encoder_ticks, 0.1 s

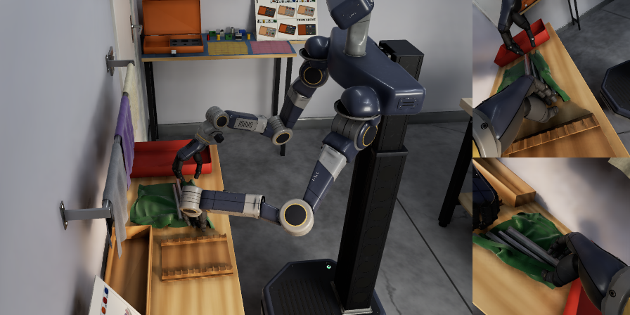R joints 25 27 -43 93 21 -70 12, 547 -87 71, 2 16 -99, 97 23 6, 36, tips 16 21 124, 22 72 125, 4 72 125, -12 73 122, -27 74 110. L joints 35 53 -70 60 86 -78 -66, 511 128 21, -16 -2 -99, -12 99 0, 8, tips 15 -35 125, 21 -58 125, 4 -58 125, -12 -59 122, -28 -61 109. Torso joints 594. Base. Camera 557 1322 1057, -11 -83 -54, -99 12 1
2331,2352,1555,3101,2283,1249,2183,36,16,21,124,22,72,125,4,72,125,-12,73,122,-27,74,110,2442,2656,1256,2728,3028,1157,1301,8,15,-35,125,21,-58,125,4,-58,125,-12,-59,122,-28,-61,109,594,0,0,2048

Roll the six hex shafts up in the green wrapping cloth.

2331,2352,1555,3101,2283,1249,2183,36,16,20,124,22,71,125,4,71,125,-12,73,122,-27,75,110,2429,2655,1258,2729,3024,1163,1312,8,15,-35,125,21,-59,126,4,-58,125,-12,-59,122,-27,-61,109,594,0,0,2048
